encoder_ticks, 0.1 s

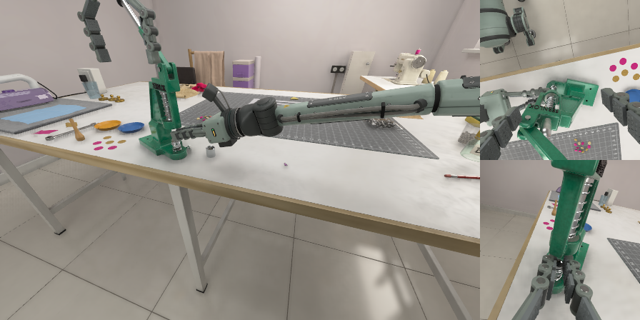R joints 106 6 -109 89 0 7 -75, 525 316 74, 8 95 -31, 100 -9 0, 10. L joints -15 136 33 81 133 -104 17, 480 374 241, 0 0 -100, 0 100 0, 116. Torso joints 168. Camera 153 28 270, 80 26 -53, 31 -95 0
3254,2118,813,3059,2044,2132,1196,10,1873,3591,2420,2974,3559,864,2237,116,168

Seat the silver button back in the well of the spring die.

3249,2102,813,3043,2043,2129,1198,8,1873,3590,2420,2973,3559,864,2237,116,168
